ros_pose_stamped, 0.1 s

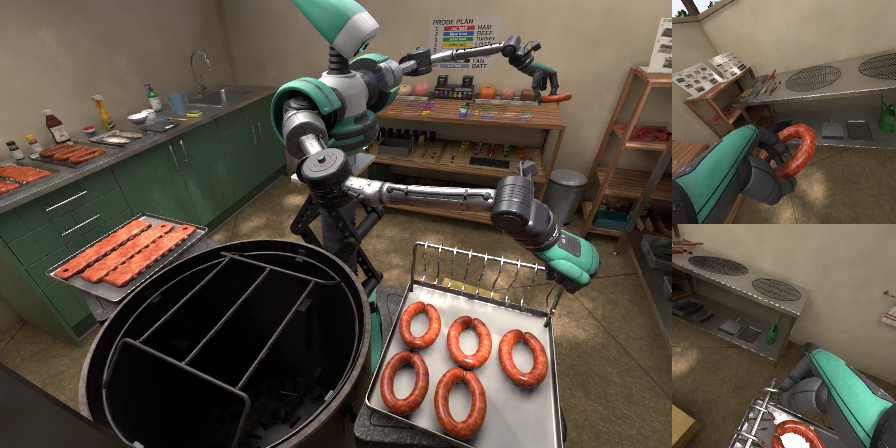R 648 -360 1126, -2 34 -94, 99 10 2, 0, tips 14 40 126, 17 50 125, 6 44 68, -9 40 61, -21 39 55. L 556 516 1216, 28 -20 -94, -78 -62 -10, 19, tips 15 -30 125, 24 -64 126, 6 -63 125, -10 -42 56, -22 -42 51. Base. Camera 552 -934 1566, -44 70 -56, 86 50 -6
right_pose: {position: {x: 0.6476, y: -0.3600, z: 1.1260}, orientation: {x: -0.658, y: -0.732, z: -0.122, w: 0.124}}
right_gripper: {position: 0.0000}
right_thumb: {thumb_x: 0.0140, thumb_y: 0.0404, thumb_z: 0.1259}
right_index: {index_x: 0.0169, index_y: 0.0496, index_z: 0.1250}
right_middle: {middle_x: 0.0063, middle_y: 0.0437, middle_z: 0.0684}
right_ring: {ring_x: -0.0094, ring_y: 0.0397, ring_z: 0.0609}
right_little: {little_x: -0.0205, little_y: 0.0394, little_z: 0.0549}
left_pose: {position: {x: 0.5565, y: 0.5156, z: 1.2163}, orientation: {x: 0.884, y: -0.433, z: 0.173, w: 0.031}}
left_gripper: {position: 0.0189}
left_thumb: {thumb_x: 0.0146, thumb_y: -0.0297, thumb_z: 0.1246}
left_index: {index_x: 0.0241, index_y: -0.0638, index_z: 0.1255}
left_middle: {middle_x: 0.0060, middle_y: -0.0634, middle_z: 0.1251}
left_ring: {ring_x: -0.0104, ring_y: -0.0425, ring_z: 0.0561}
left_little: {little_x: -0.0218, little_y: -0.0416, little_z: 0.0509}
base: {forward: 0.0000, left: 0.0000, turn_left: 0.000}

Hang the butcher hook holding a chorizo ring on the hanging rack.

right_pose: {position: {x: 0.6479, y: -0.3650, z: 1.1496}, orientation: {x: -0.658, y: -0.732, z: -0.122, w: 0.124}}
right_thumb: {thumb_x: 0.0160, thumb_y: 0.0514, thumb_z: 0.1229}
right_index: {index_x: 0.0169, index_y: 0.0466, index_z: 0.1240}
right_middle: {middle_x: 0.0063, middle_y: 0.0437, middle_z: 0.0661}
right_ring: {ring_x: -0.0095, ring_y: 0.0398, ring_z: 0.0585}
right_little: {little_x: -0.0207, little_y: 0.0397, little_z: 0.0535}
left_pose: {position: {x: 0.5562, y: 0.5156, z: 1.2169}, orientation: {x: 0.884, y: -0.433, z: 0.173, w: 0.030}}
left_gripper: {position: 0.0040}
left_thumb: {thumb_x: 0.0153, thumb_y: -0.0466, thumb_z: 0.1196}
left_index: {index_x: 0.0226, index_y: -0.0560, index_z: 0.1232}
left_middle: {middle_x: 0.0055, middle_y: -0.0544, middle_z: 0.1211}
left_ring: {ring_x: -0.0106, ring_y: -0.0428, ring_z: 0.0558}
left_little: {little_x: -0.0213, little_y: -0.0412, little_z: 0.0517}
base: {forward: 0.0000, left: 0.0000, turn_left: 0.001}
